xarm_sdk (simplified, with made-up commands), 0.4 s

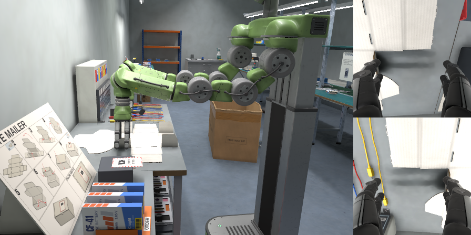R 653 -310 74, 1 -6 -100, 5 100 -6, 126, tips 18 -74 147, 18 74 146, -18 79 144, -18 -74 147. L 673 115 74, 2 6 -100, 4 100 6, 126, tips 18 74 147, 18 -76 145, -18 -75 146, -18 74 147. Base. Camera 641 1258 478, -16 -95 -26, -99 16 3
right.set_servo_cartesian([653.3, -309.5, 74.3, -176.5, 0.8, 177.1])
right.set_gripper_position(850)
right.move_thumb(18.4, -74.1, 146.6)
right.move_index(18.4, 74.0, 146.2)
right.move_middle(-18.4, 78.7, 144.4)
right.move_ring(-18.4, -73.7, 146.7)
left.set_servo_cartesian([672.6, 115.1, 73.8, 176.3, 0.7, 177.5])
left.set_gripper_position(850)
left.move_thumb(18.4, 74.1, 146.6)
left.move_index(18.4, -75.6, 145.5)
left.move_middle(-18.4, -75.1, 146.2)
left.move_ring(-18.4, 74.1, 146.5)
base.move(0.0, 0.0, 0.0)

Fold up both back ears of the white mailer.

right.set_servo_cartesian([655.1, -259.6, 61.5, -176.0, 0.1, 177.1])
right.move_thumb(18.4, -73.8, 146.7)
right.move_index(18.4, 82.5, 142.7)
right.move_middle(-18.4, 73.4, 146.8)
right.move_ring(-18.4, -73.6, 146.7)
left.set_servo_cartesian([669.9, 63.0, 61.2, 175.5, -0.1, 177.6])
left.move_thumb(18.4, 74.0, 146.6)
left.move_index(18.4, -82.6, 142.1)
left.move_middle(-18.4, -82.5, 141.9)
base.move(-0.1, 0.0, 0.0)
